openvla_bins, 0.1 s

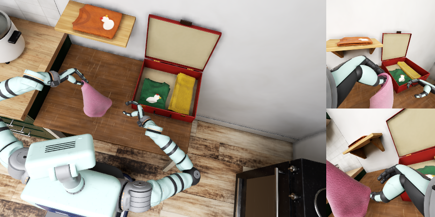R -192 -3 1116, -95 -13 27, 23 -89 40, 36, tips 13 15 104, 17 63 105, 4 63 105. L -348 -116 955, 64 45 62, -23 89 -40, 0, tips 12 -33 105, 18 -43 106, 4 -40 105. Base. Camera 2036, 12 -38 -92

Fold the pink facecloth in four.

128 128 128 128 128 128 114 128 128 128 128 128 128 128 128 128 128 128 128 128 128 128 0 128 128 128 128 128 128 128 128 128 128 128 128
